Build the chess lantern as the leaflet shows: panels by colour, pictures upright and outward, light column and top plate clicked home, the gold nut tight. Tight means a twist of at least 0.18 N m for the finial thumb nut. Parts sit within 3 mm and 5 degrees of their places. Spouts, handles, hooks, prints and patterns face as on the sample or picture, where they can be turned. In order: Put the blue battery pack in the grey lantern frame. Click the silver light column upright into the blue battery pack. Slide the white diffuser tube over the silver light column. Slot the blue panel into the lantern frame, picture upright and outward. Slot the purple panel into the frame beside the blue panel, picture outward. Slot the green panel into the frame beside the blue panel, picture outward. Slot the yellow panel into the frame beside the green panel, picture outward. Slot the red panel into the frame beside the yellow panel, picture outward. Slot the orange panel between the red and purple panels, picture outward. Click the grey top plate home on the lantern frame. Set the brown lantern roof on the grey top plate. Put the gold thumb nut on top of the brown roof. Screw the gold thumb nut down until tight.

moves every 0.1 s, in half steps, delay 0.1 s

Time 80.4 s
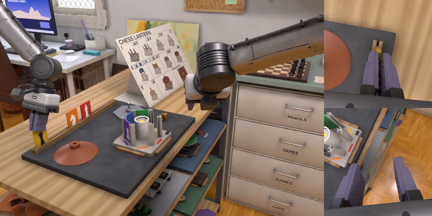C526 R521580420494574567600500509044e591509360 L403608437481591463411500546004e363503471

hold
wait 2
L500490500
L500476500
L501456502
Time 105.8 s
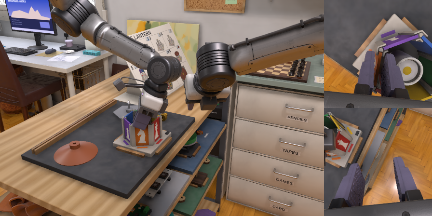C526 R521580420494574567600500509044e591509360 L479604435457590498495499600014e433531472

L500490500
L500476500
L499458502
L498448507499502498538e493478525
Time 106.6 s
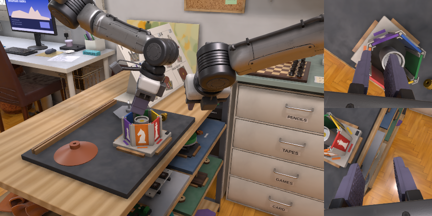C526 R521580420494574567600500509044e591509360 L478593440461592499498500600027e429525479

L476518603500516479500
L474522608499518477500
L476524607498518478500
L474526608498518478500
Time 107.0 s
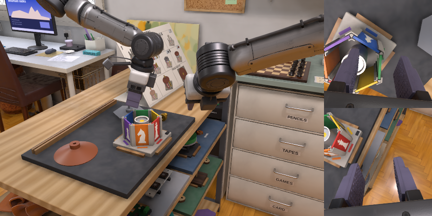C526 R521580420494574567600500509044e591509360 L474596460474597502510501600052e416517486

L475528605496516478500
L475530599496516478500e460470512
L480528587497514482500
L483524576497512484500
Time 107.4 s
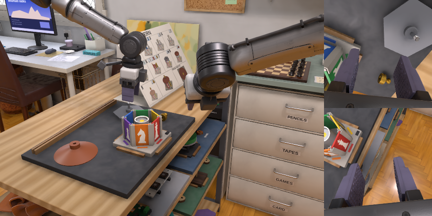C526 R521580420494574567600500509044e591509360 L468602482490599501522501598052e405511489

L488518558499510488500
L491512540500508492500
L494508523
L497504509499500498500
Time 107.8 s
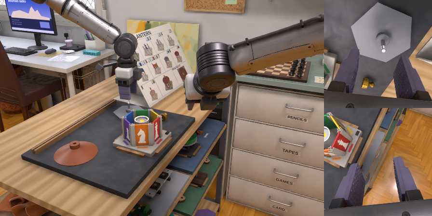C526 R521580420494574567600500509044e591509360 L466606495499600500529500596052e403508490

L499502502499500498500
hold
hold
L500506500500500500486
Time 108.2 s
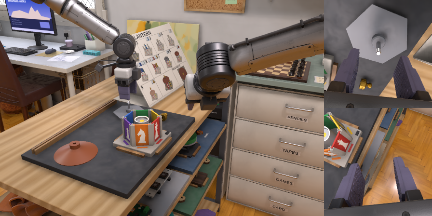C526 R521580420494574567600500509044e591509360 L465606496500600500530500595052e402508490

L500516500
L500532500
L499546498
L499552498
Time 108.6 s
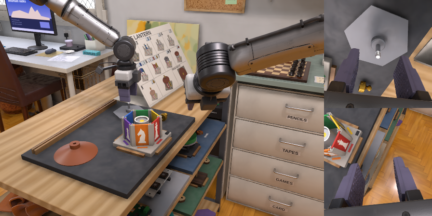C526 R521580420494574567600500509044e591509360 L465609496500600500530500595052e404510489

L500550500
L500540500
L500528500
L500516500
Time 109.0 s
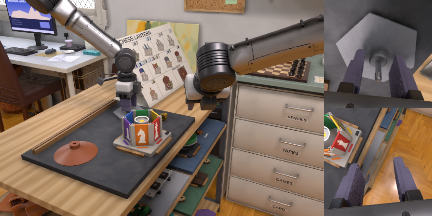C526 R521580420494574567600500509044e591509360 L465620496500600500530500595038e409517485

hold
L500502500
L500502500500500500462
hold
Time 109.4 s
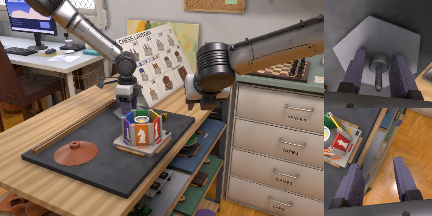C526 R521580420494574567600500509044e591509360 L465622496500600500530500595038e409517485

hold
hold
hold
hold
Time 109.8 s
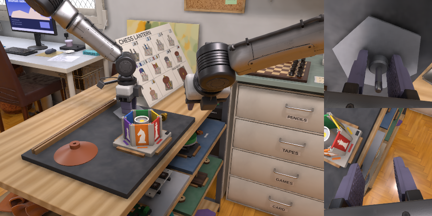C526 R521580420494574567600500509044e591509360 L465622496500600500530500595026e409517485

hold
hold
L500490500
L504478499502502499500
L511466495502510499500
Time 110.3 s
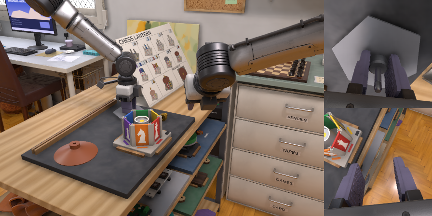C526 R521580420494574567600500509044e591509360 L465621496500600500530500595025e409517485

L519458486500520500500
L531458478498528501500e508478519
L538462474500532500500e518480518
L541466471500536500500
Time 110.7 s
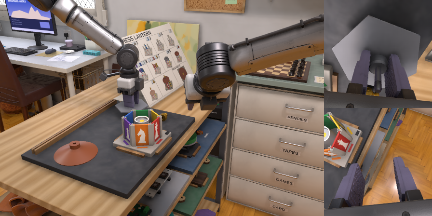C526 R521580420494574567600500509044e591509360 L469614493500600500542500591025e408513488

L541468469500538500500
L541472469500538500500
L541472469500538500500
L541470469500538500500
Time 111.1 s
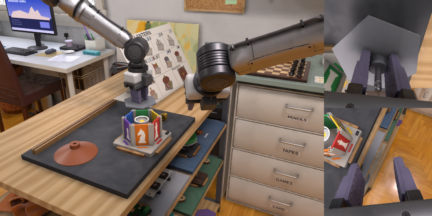C526 R521580420494574567600500509044e591509360 L478606486500600500567499574025e414510491

L541470471500538500500
L541474471500538500500
L541476471498538501500
L539480470500538500500
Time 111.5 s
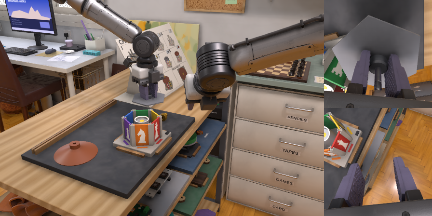C526 R521580420494574567600500509044e591509360 L486601481500600500583499556025e419509492

L540484472500536500500
L534488475500532500500
L529490479500526500500
L521494486500520500500
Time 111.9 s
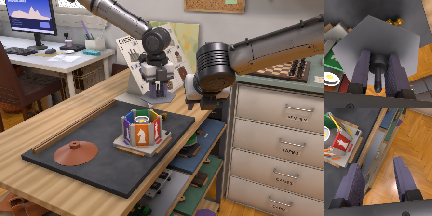C526 R521580420494574567600500509044e591509360 L494598475500600500594500533025e427508492

L516496489500514500500
L508498493
L505500496500502500500
L501500498500502500500
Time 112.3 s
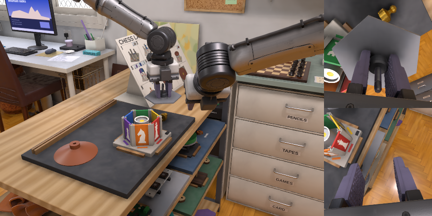C526 R521580420494574567600500509044e591509360 L497597472500600500597500523025e430508492

hold
hold
hold
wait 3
L495500491
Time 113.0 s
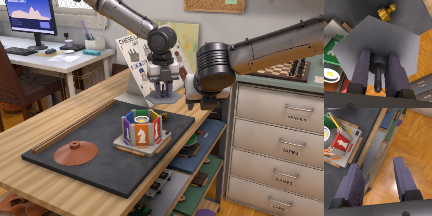C526 R521580420494574567600500509044e591509360 L498597472500600500598500522025e431508492

L488500481e494498502
L473500458e485502500
L460498441e477506499
L449500426
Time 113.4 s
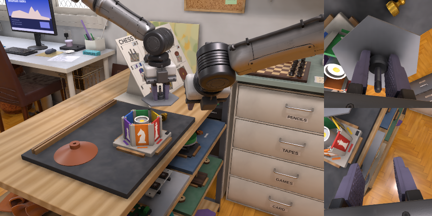C526 R521580420494574567600500509044e591509360 L494597466500600500598500522025e429508492

L448500424
L454504430498500501500
L462508442
L476514461
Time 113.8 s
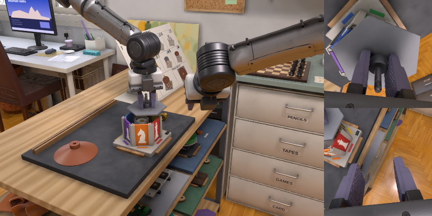C526 R521580420494574567600500509044e591509360 L484597451500600500598500522025e423512490

L487518479
L493520492
L498520499
L498518499
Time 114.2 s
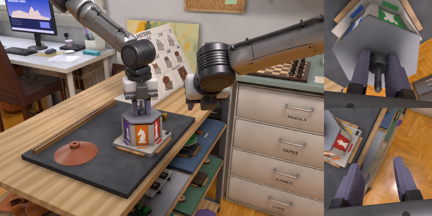C526 R521580420494574567600500509044e591509360 L481601447500600500598500522025e422515488

L499518498
L498524499
L497530497
L495532497
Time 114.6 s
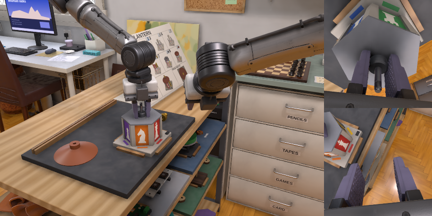C526 R521580420494574567600500509044e591509360 L481602447500600500598500522025e422516487

hold
L495532497
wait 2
L498524499
L498518499
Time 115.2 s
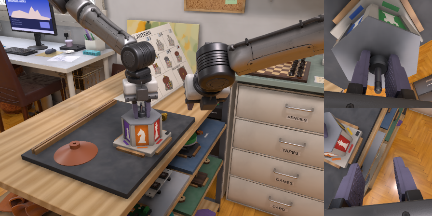C526 R521580420494573568600500509044e591509360 L481602447500600500598500522025e422516487

L498512501
L500508500501500502514
hold
L500506500
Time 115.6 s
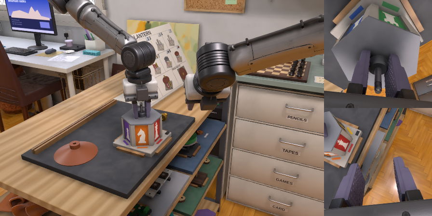C526 R521580420494574567600500509044e591509360 L481602447500600500598500522026e422516487

hold
hold
hold
hold
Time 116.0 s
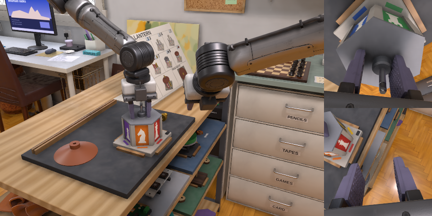C526 R521580420494574567600500509044e591509360 L480602447499600500598501522037e422516487

R501500498498496499500 L509496502
R501500498498492499500 L509484502
R499500496497486497500 L504458501
R493502492494478493500e508484506 L498436501
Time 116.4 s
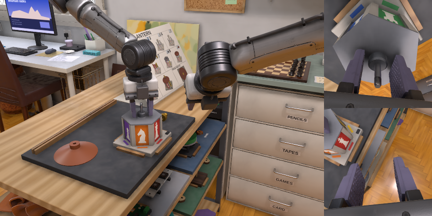C526 R521580419492574566599500513044e592508361 L481599447499600500598501522039e422515488

R493502490491470492500e509484503 L499426502
R495502489489468493500e509482503 L498428501500500500518
R492502488489466493500e509482508 L486448496500502500500
R490500488489464491500e508480512 L470472490498506501500
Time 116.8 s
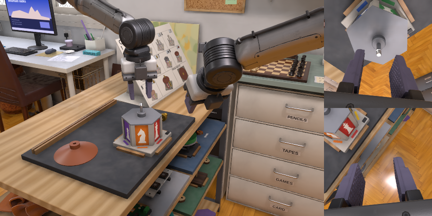C526 R519580417483579559594496533044e594505362 L480585447500600500598500522039e420509492

R492502488489464491500e507478517 L447504484498510501500
R492502488489464493500e504476522 L433526478500514500500
R492502488489464493500e504476526 L419544474500516500500
R494502485489464491500e502476529 L412552472500518500500
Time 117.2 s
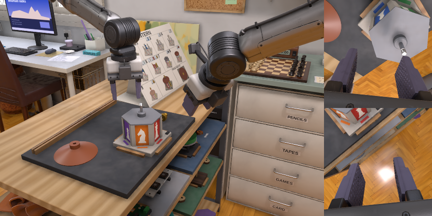C526 R518580415474584547582494557044e595500365 L469586443500600500599500514057e413508492

R494502485489464491500e499476532 L409554473500518500500
R492502488489464491500e498474536 L409554473500518500500
R494502487489464491500e495476539 L410554472499518498500
R494500487489466491500e497474538 L415552473499518498500
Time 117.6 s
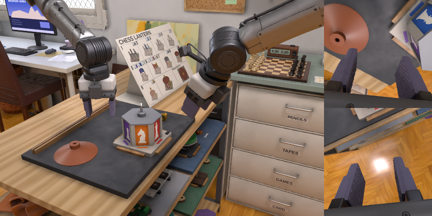C526 R516580412469589532564494577044e595495372 L450598438500600500600500501057e401510488

R496500487489466493500e491476540 L422546475500516500500
R497500488489466493500e490478538 L436538481500512500500
R499502490491470492500e489484533 L454528486500508500500
R497502490492476494500e492490523 L468520491500506500500
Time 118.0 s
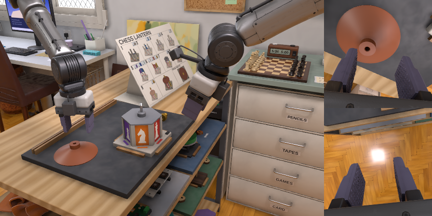C526 R515581409468593518543498590044e594490379 L435607433500600500600500490057e393512484

R498500492494482495500e494496514 L479512494500504500500
R498500494495486497500e496500507 L491506497
R499500496498492499500 L498502499
Re500506494
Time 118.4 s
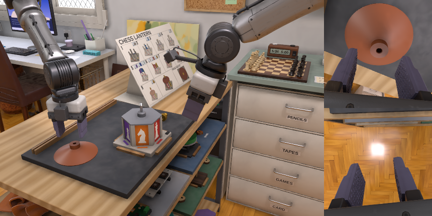C526 R515581408469595510531500595044e593489383 L431609432500600500599500488057e390513483

hold
R500500500500500500500
hold
R498500501
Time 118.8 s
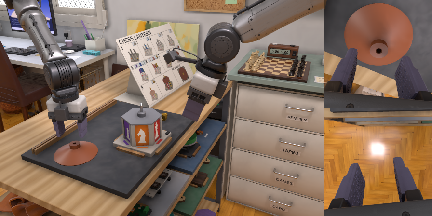C526 R515581408469595510531500595044e593490382 L431609432500600500599500488057e390513483

L500502500500500500486
L500508500
L500516500
L502528499501502502500
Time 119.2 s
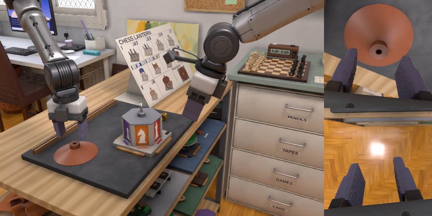C526 R515581408469595510531500595044e593490382 L431610432500600500599500488052e391513483

L501538498
L501536498
L500528500
L501518502e512508499
